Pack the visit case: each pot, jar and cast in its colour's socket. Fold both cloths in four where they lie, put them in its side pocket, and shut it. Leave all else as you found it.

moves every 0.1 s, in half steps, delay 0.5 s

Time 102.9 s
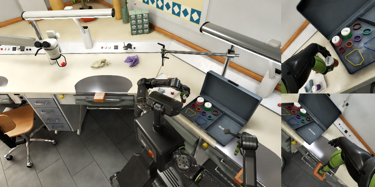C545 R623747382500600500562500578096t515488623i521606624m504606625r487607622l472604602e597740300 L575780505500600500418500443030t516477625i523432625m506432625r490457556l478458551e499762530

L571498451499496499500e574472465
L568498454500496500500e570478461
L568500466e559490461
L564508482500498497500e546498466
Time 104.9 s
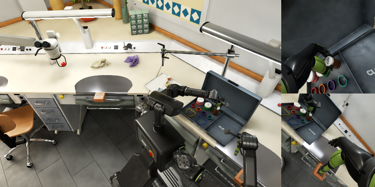C545 R624747382500600500562500578096t515488623i521606624m504606625r487607622l472604602e597740300 L633789485500600500422500438030t514477624i524432626m506431626r490457556l478458551e546757506

L497500500
L497502500
hold
hold
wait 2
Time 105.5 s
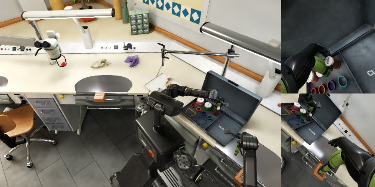C545 R624747382500600500562500578096t515488623i521606624m504606625r487607622l472604602e597740300 L633789485500600500422500438030t514477624i524432626m506431626r490457556l478458551e546757506

L497498503t503478494m500511496
L496498504
hold
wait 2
L496500502
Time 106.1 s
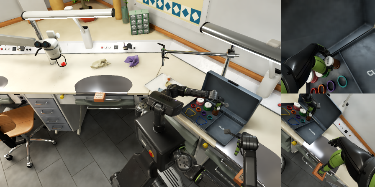C545 R624747382500600500562500578096t515488623i521606624m504606625r487607622l472604602e597740300 L633790485500600500422500438030t515477624i524432626m506431626r490457556l478458551e546757506

L495502503
L495504503
L496506502
hold
hold
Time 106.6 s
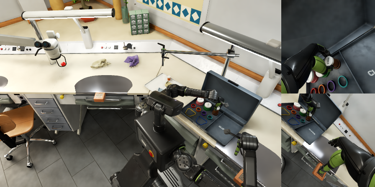C545 R624747382500600500562500578096t515488623i521606624m504606625r487607622l472604602e597740300 L633790485500600500422500438030t515477625i524432626m506432626r490457556l478458551e546758506

hold
L497502500
L497506500
L497508500
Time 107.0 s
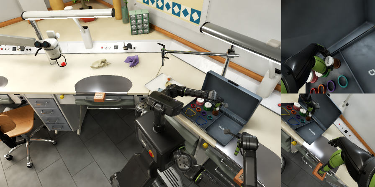C545 R624747382500600500562500578096t515488623i521606624m504606625r487607622l472604602e597740300 L632792485500600500422500438030t516477625i524432626m506432626r490457556l478458551e545758506

L497508500
hold
hold
hold
Lt500489498i499506499m500506498
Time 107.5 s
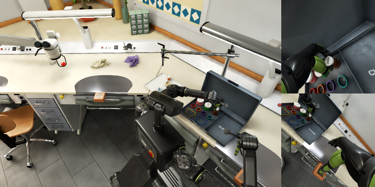C545 R624747382500600500562500578096t515488623i521606624m504606625r487607622l472604602e597740300 L632793485500600500422500438030t516477625i524432626m506432626r490457556l478458551e545759506

Lt501500500i500501500m500501500
Lt500502500i500498500m500498500
Lt500504500i500496500m500496500
Lt500506499i500491499m500491499r500501502l500501501
Lt499505500r500502506l501502505
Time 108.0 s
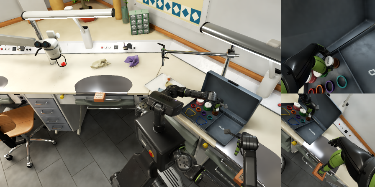C545 R624747382500600500562500578096t515488623i521606624m504606625r487607622l472604602e597740300 L632794485500600500422500438031t516477625i524432626m506431626r490457556l478458551e545760506

Lt499501500i500496500m500496500r500501504l500501503
Ll501501505
Lm500501500r500501505l501501504
hold
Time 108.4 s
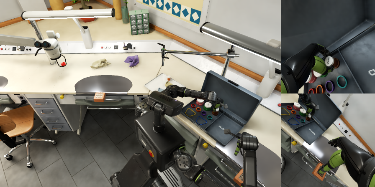C545 R624747382500600500562500578096t515488623i521606624m504606625r487607622l472604602e597740300 L632794485500600500422500438040t516482625i524427626m506427626r490458556l478458551e545760506

Lr500501504l500500502
Lr500500502l500500501
hold
L497494500
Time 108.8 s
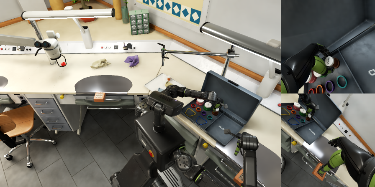C545 R624747382500600500562500578096t515488623i521606624m504606625r487607622l472604602e597740300 L632794485500600500422500438046t515483625i524423626m506423626r490459562l479460557e545760506

L497488500
L496476502
L494464500
L480460498e495478509
L457464497e484478521
